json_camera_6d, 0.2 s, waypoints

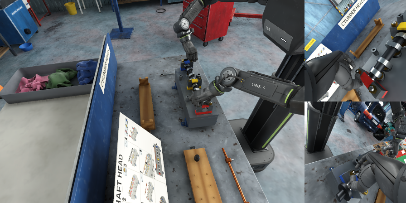R 236 -249 1009, 8 67 73, 49 61 -62, 11, tips 14 23 90, 14 56 91, 5 36 61, -8 34 53, -18 34 48. L 215 14 763, 8 68 73, 98 7 -18, 10, tips 15 -24 90, 15 -56 91, 5 -36 62, -8 -34 55, -18 -33 49. Base. Camera 773, -9 -68 -73
{"right": {"position": [0.236, -0.249, 1.009], "rotation": [0.866, -0.414, 0.281, 0.493, 0.612, -0.618], "gripper": 0.011, "thumb": [0.014, 0.023, 0.090], "index": [0.014, 0.056, 0.091], "middle": [0.005, 0.036, 0.061], "ring": [-0.008, 0.034, 0.053], "little": [-0.018, 0.034, 0.048]}, "left": {"position": [0.215, 0.014, 0.763], "rotation": [0.177, -0.731, 0.659, 0.981, 0.074, -0.181], "gripper": 0.010, "thumb": [0.015, -0.024, 0.090], "index": [0.015, -0.056, 0.091], "middle": [0.005, -0.036, 0.062], "ring": [-0.008, -0.034, 0.055], "little": [-0.018, -0.033, 0.049]}, "base": [0.000, 0.000, 0.000]}

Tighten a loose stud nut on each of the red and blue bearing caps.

{"right": {"position": [0.236, -0.249, 1.007], "rotation": [0.634, -0.602, 0.486, 0.768, 0.415, -0.487], "gripper": 0.011, "thumb": [0.014, 0.022, 0.091], "index": [0.014, 0.056, 0.092], "middle": [0.005, 0.036, 0.062], "ring": [-0.008, 0.034, 0.053], "little": [-0.018, 0.034, 0.048]}, "left": {"position": [0.215, 0.015, 0.763], "rotation": [0.182, -0.733, 0.655, 0.980, 0.079, -0.184], "gripper": 0.010, "thumb": [0.015, -0.024, 0.090], "index": [0.014, -0.055, 0.091], "middle": [0.005, -0.037, 0.063], "ring": [-0.008, -0.034, 0.054], "little": [-0.017, -0.033, 0.049]}, "base": [0.000, 0.000, -0.001]}
